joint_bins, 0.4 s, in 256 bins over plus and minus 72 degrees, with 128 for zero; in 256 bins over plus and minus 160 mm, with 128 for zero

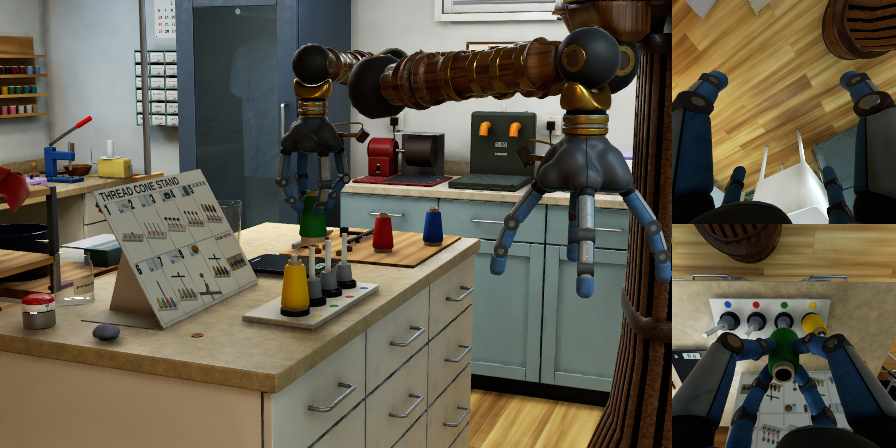R joints 3 87 -87 83 86 -93 48, 643 182 1088, 0 0 -100, 84 54 0, 38, tips 0 -29 179, 29 0 178, 0 28 178, -29 0 179. L joints 27 84 86 119 -87 -97 -56, 150 747 1098, 0 0 -100, 0 -100 0, 195, tips 0 110 179, 110 0 179, 0 -110 179, -110 0 179. Torso joints 401. Base. Camera 248 2052 1376, 18 -97 -17, -98 -18 0

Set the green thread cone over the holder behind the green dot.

128 126 127 127 126 129 127 30 128 128 128 128 128 128 128 128 128 128 128 128 128 128 128 128 128 128 128 255 128 128 128 128 128 128 128 128 128 128 128 128 128 128 128 128
